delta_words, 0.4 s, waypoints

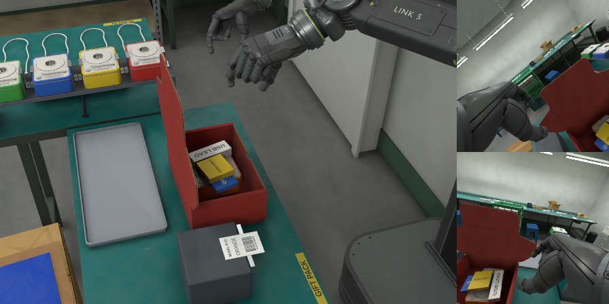R -12 605 1039, -13 84 -53, -99 -15 0, 30, tips 13 10 105, 13 68 105, 5 37 62, -8 33 55, -18 33 50. L 28 519 785, -32 95 0, 91 31 27, 29, tips 13 -11 105, 13 -68 105, 5 -37 62, -8 -34 55, -18 -33 50. Base. Camera 852, -1 65 76, 100 1 0

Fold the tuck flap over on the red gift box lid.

R left 70 up 18 away 1 tipnear 10 cw 1 tipleft 3 close 1t500500500i500500500m500500500r500500501l500500500 L left 78 down 4 away 57 tipleft 1 close 1t500499500i500500500m500500500r500500500l500499500 B500500500
